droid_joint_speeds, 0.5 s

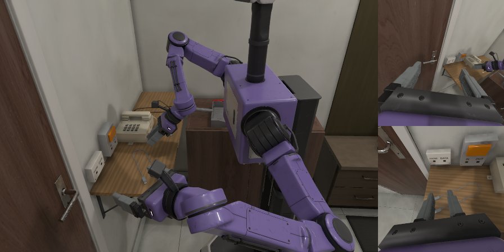R joints 118 29 61 135 25 87 87, 447 -48 188, 71 6 -70, 9 -100 0, 32. L joints 142 120 69 115 105 79 -61, 432 421 391, 70 -66 -28, -68 -74 4, 94. Torso joints 816. Base. Camera 324 887 839, -3 -84 -54, -100 6 -4

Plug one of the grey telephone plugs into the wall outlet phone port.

[-0.09, 0.34, -0.11, -0.08, 0.16, -0.82, -0.54, 0.66, 0.00, 0.00, 0.00, 0.00, 0.00, 0.00, -0.01, 0.00, 0.000, 0.000, 0.000, 0.000]
